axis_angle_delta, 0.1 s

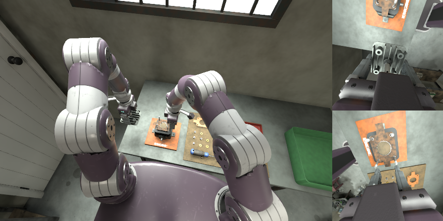R 422 64 965, 0 -1 -100, 100 0 0, 40. L 390 289 1023, -1 0 -100, -100 0 1, 80. Base. Camera 12 18 1720, 54 11 -84, 21 -98 0

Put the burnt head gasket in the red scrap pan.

right position: 0.1 0.1 -3.2; rotation: 0.93 -0.36 -0.01 0.6
left position: 0.0 -0.1 0.1; rotation: -0.72 0.68 -0.09 0.1; gripper: 7.0
base: 0.0 0.0 0.0
